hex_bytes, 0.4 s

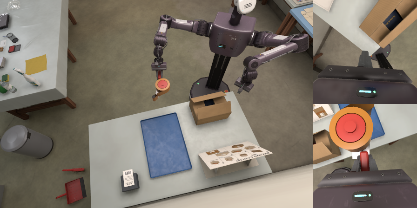R -89 1132 796, -3 87 -50, -100 0 5, 22. L 493 1165 657, 0 100 0, -74 0 67, 0. Base. Camera 1492, -9 89 45, 99 10 0

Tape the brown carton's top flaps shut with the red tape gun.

8017FB7F8800800800FFF7F77FE7FE800800800FFF65BC49755
